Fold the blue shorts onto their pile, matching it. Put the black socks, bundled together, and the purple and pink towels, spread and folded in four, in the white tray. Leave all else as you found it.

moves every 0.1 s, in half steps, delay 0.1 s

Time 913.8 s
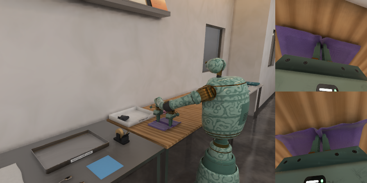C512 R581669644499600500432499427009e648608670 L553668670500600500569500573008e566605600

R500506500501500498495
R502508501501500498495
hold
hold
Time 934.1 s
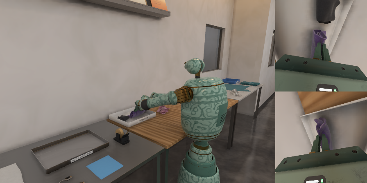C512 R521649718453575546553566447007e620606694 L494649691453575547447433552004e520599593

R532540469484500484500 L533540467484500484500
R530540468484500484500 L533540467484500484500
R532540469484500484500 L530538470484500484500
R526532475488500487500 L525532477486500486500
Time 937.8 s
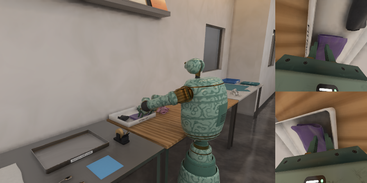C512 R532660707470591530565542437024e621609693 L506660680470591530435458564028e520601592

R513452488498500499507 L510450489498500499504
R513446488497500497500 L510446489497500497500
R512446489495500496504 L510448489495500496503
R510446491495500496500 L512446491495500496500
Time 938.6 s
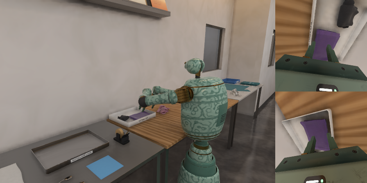C512 R537637703474593525567536435038e621601698 L510637675475593525434464566038e515589590

R503470497 L506470496
R501484498 L503484499498500499500
L500494500
hold
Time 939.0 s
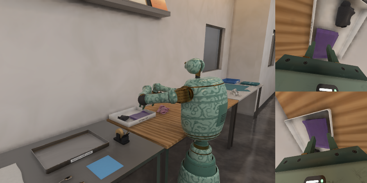C512 R537633702475594524567534434038e620599698 L510633675475594524433466566038e514587590

hold
R505498504497506501500 L501498496501498498500
R511498510495514502503 L503496492501496498500
R518500515493524502500 L504492489503494499500
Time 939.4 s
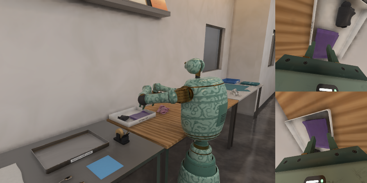C512 R538633703475594523563534430041e621599699 L510632674476594524432466565038e514587590

R521502518492530504500 L505490485503494499500
R521502520490530505500 L507488481501494498500
R522502521490532505500 L507488481501492498500
R522502521490532503500 L507488481503492499500
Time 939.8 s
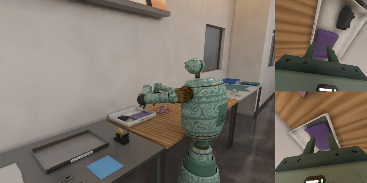C512 R543633708478595522544530415041e625600701 L512630671475594524428466561038e512586587

R521502520490530503500 L507488481503494499500
R520504522492530504500 L509488480501494498500
R522504523492532506503 L509488480501492498500
R522504523490532505500 L507488479501492498500
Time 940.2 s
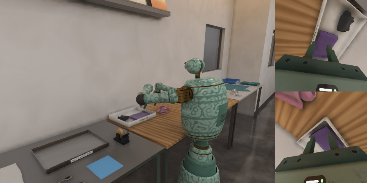C512 R547634713480596521521525405044e628600704 L513628666475594524425466556038e510584583

R522504521490530503500 L510488478501494496500
R522504523490530503500 L511488476503494497500
R522504523492532506500 L511488476503494497500
R521506524492532504500 L511488476503494497500
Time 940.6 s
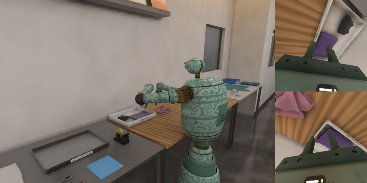C512 R552635718481597518497518402044e632600706 L515625661476594525421466551038e508583579

R520508526492532504500 L512486477506494496500
R519508526494532504500 L511486476508494496500
R518510528494532504500 L513486475508496496500
R517512529492532504500 L514486473506496496500
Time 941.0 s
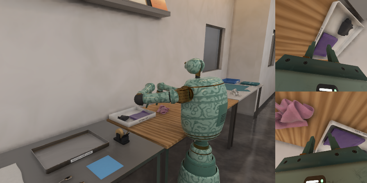C512 R556638724483597517472512405044e636601707 L518622656477593529418466546038e506582573

R515512531492532504500 L514488473506494494500
R515512531494532504500 L516486472506494494500
R514514533494532504500 L517486470506496496500
R514516533494532504500 L515486469506496496500
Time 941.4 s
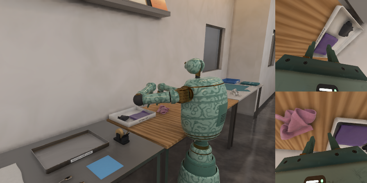C512 R559641731484597516449506414044e637601708 L521619650480592533415467541038e505580566

R514518533494532504503 L515486469506494496500
R513518534494530504500 L517486470506494496500
R511518534494530504500 L517486470506496496500
R510514527494524504500 L513490475506496496500
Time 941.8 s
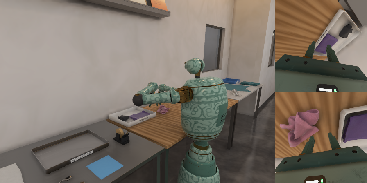C512 R562645739485598515429500429047e638602708 L525616643481591537413467536038e504579559

R507508517497516503500 L510492482
R503504510 L506496489
R501500503500502500500 L501498496500500500500
hold
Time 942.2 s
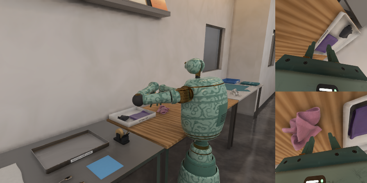C512 R563646741485598514424498435047e638602708 L526615641482591538412468535038e504578556

hold
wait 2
R496508505500502500500
R493518513500504500497
R491530520503508499500
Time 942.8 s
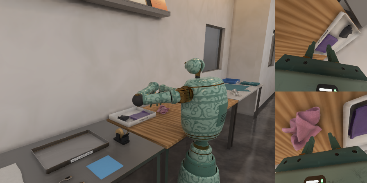C512 R562648742485598514423498436047e637602707 L526615641482591538412468535038e504578556

R489540526503510499500
R490544522501508498500
R493544519501508498500
R495546515499506497500
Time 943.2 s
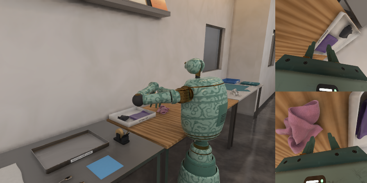C512 R560657747488598516419500441044e630601704 L526615641482591538412468535038e504578556

R496548511497502497497
R495538507497500497500
R499526504
R501510503498500499500
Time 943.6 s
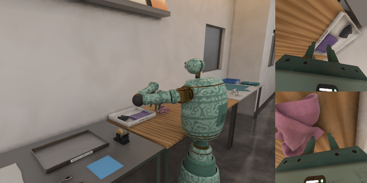C512 R559666749491599513418500442041e622599699 L526615641482591538412468535038e504578556

hold
hold
hold
R501500498
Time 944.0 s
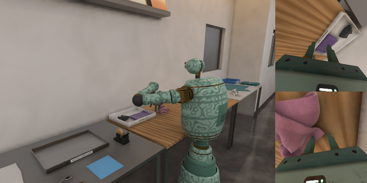C512 R559667750491599512419500442041e620598699 L526615641482591538412468535038e504578556

hold
hold
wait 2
R500502500
R500506500
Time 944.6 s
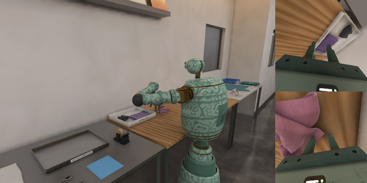C512 R559668749491599512418500442041e620598699 L526615641482591538412468535038e504578556

R501506498
R501504498
R500504500
R500504500
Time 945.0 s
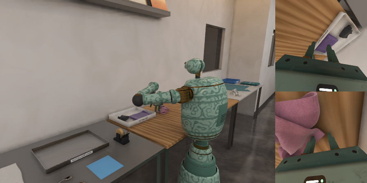C512 R559669749491599512418500442041e619598698 L526615641482591538412468535038e504578556

R500504500
R502506501
hold
hold
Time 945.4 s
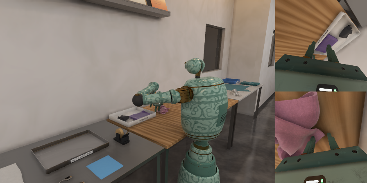C512 R559669749491599513418500442041e618598697 L526615641482591538412468535038e504578556

hold
R501504498500500500497
hold
R500506500499500502497
hold
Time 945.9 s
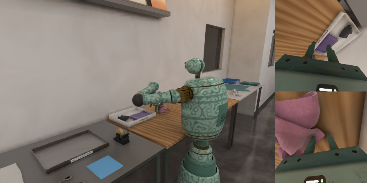C512 R559669749491599513418500442036e618598697 L526615641482591538412468535038e504578556

R501504498500500500496
hold
hold
R501506498
R501506498499500502496
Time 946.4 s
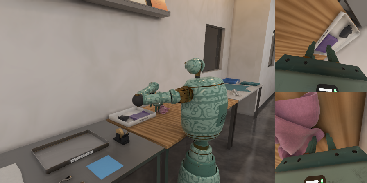C512 R559670749492599513418501442032e618598697 L526615641482591538412468535038e504578556

hold
hold
hold
R501504498499500502497
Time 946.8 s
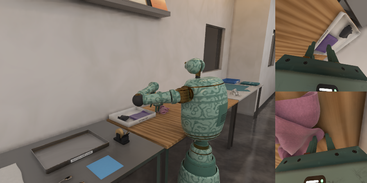C512 R559669749491599513418501442028e619598698 L526615641482591538412468535038e504578556

hold
R500506500
hold
R501506498498500499496
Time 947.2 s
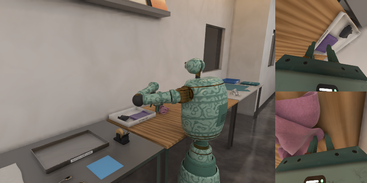C512 R559669749491599513418500442025e619598698 L526615641482591538412468535038e504578556

hold
hold
R501504498
R501504498499500502497
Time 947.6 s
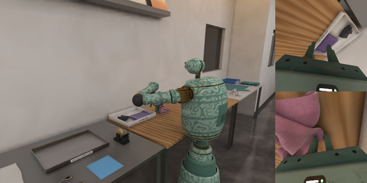C512 R559669749491599513419500442022e618598697 L526615641482591538412468535038e504578556

R501506498
hold
R501506498500500500500
R501506498500500500496
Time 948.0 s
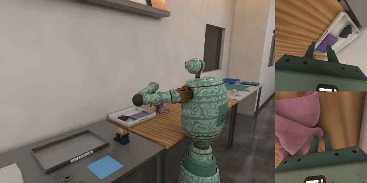C512 R559669750491599513418500442019e619598698 L526615641482591538412468535038e504578556

hold
R501504498
hold
R501506498499500502492
R501506498499500502492
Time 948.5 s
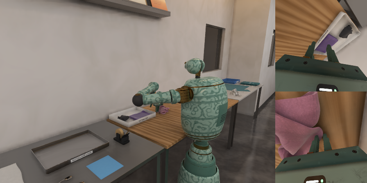C512 R559669749491599513419500442006e619598698 L526615641482591538412468535038e504578556

hold
hold
hold
hold
hold
hold
hold
hold
hold
hold
hold
hold
R501504498
hold
R503506499
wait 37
R502486501
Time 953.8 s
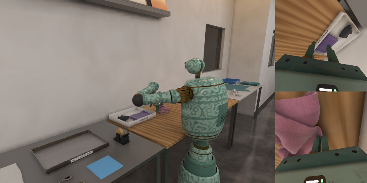C512 R559669749490599513419500442006e620599698 L526615641482591538412468535038e504578556

R506470500
R508450501
R512432502502500501500
R516422503504498501500
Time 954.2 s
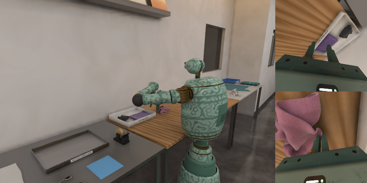C512 R560661750490599513419500442006e627600703 L526615641482591538412468535038e504578556

R518424502502496501500
R523426502501494503500
R527424503502494505500
R532428501503494503500
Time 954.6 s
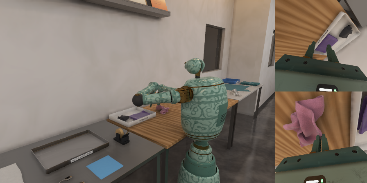C512 R565644750488598515421500439005e636599708 L526615641482591538412468535038e504578556

R532428499501494503500
R529428495501494503500e536476523
R527428490501494503500
R524428485501494504500
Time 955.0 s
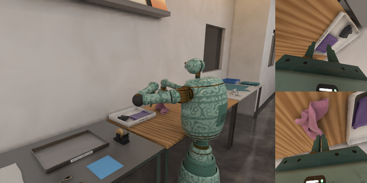C512 R571628750484597517423499436005e644594713 L526615641482591538412468535038e504579556

R521428482502492505500
R522428480503492503500
R523428478501492503500
R523428476501492503500
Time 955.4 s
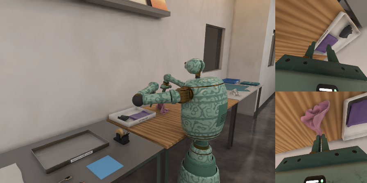C512 R576612746480596518427498432005e651588717 L526615641482591538412468535038e504578556

R526430475503490503500
R526430473503490503500
R527430471501492504500
R529430472501492504500
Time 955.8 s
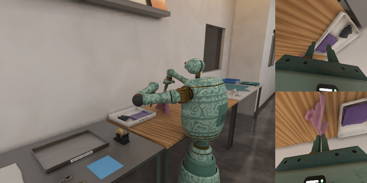C512 R582597740476595520432498427005e657579719 L526615641482591538412468535038e504578556

R527430471503490503500e521460505
R525432471503490503500e522462504
R523434470501488504500e520460503
R523434466501486503500e521454501
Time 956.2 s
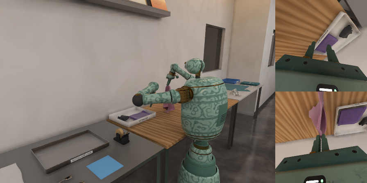C512 R588582734472594520438498422005e663571720 L526615641482591538412468535038e504579556

R520434462501488503500e520444498
R513434456501488504500e516448497
R510438455501486504500e510450495
R508440452501486503500e511448493
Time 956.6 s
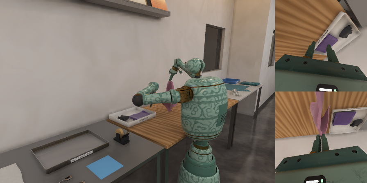C512 R591568726467593518446497416005e667560720 L526615641482591538412468535038e504578556

R508438448501486503500e508446490 Le500498500
R505438444501486504500e507444487
R504442446501488504500e505450487
R503454456501490503500
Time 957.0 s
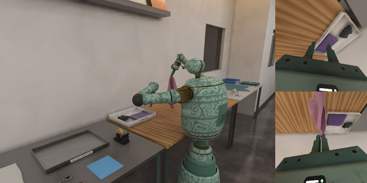C512 R592554714463591515455497411005e668548717 L526615641482591538412468535038e504578556

R502470471501492503500
R501484485
hold
hold
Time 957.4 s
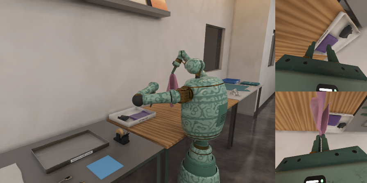C512 R593549709461591514459497409005e668545716 L526615641482591538412468535038e504578556

R500498500
hold
hold
hold
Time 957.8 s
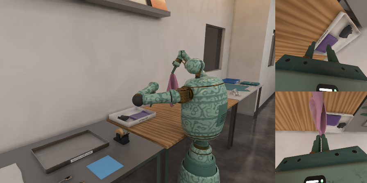C512 R593549709461591514459497409005e668545716 L526615641482591538412468535038e504578556

hold
hold
hold
hold
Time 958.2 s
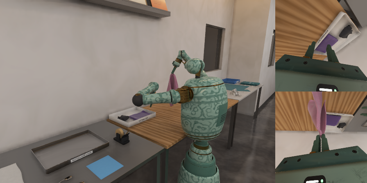C512 R593549709461591514459496409005e668545716 L526615641482591538412468535038e504578556

hold
hold
hold
hold
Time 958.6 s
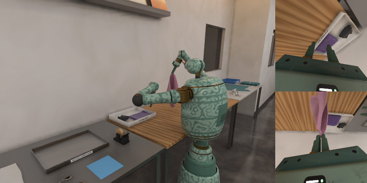C512 R593549709461591514459496409005e668545716 L526615641482591538412468535038e504578556

hold
hold
hold
hold
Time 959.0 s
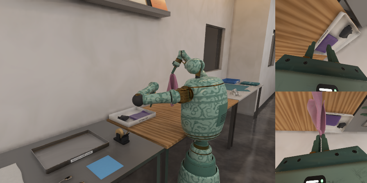C512 R593549709461591514459496409005e668545716 L526615641482591538412468535038e504578556

hold
hold
hold
hold
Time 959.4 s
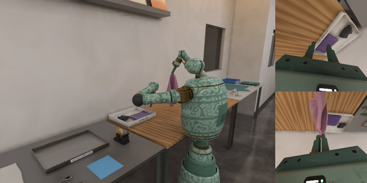C512 R593549709461591514459496409005e668545716 L526615641482591538412468535038e504578556

hold
hold
hold
hold
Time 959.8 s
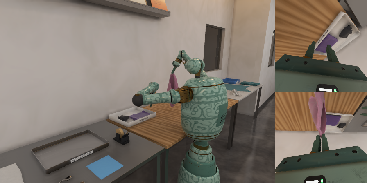C512 R593549709461591514459496409005e668545716 L526615641482591538412468535038e504578556

hold
hold
hold
B499499500
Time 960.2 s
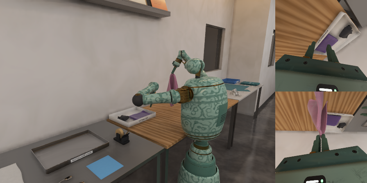C512 R593549709461591514459496409005e668545716 L526615641482591538412468535038e504578556

B495495500
B489488500
B483480500
B478473500
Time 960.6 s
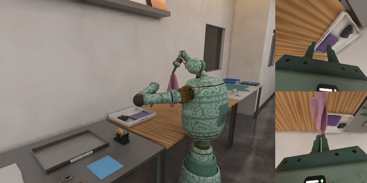C512 R597549709461591514459497409005e674545717 L530616641482591538412468535038e511578557

B474469500
B471467500
B471467501
B472468501
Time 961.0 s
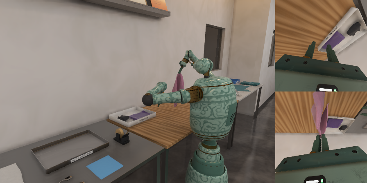C512 R616549711461591514459496409005e693545718 L549615643482591538412468535038e529578559

B475471500
B480476500
B485482500
R496500499 B491490500
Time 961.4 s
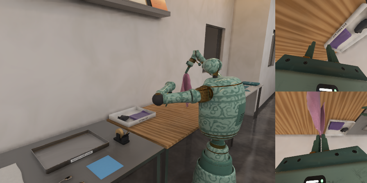C512 R632549712460591514459496409005e707545720 L565615644481591538412468535038e544578560

hold
hold
hold
hold
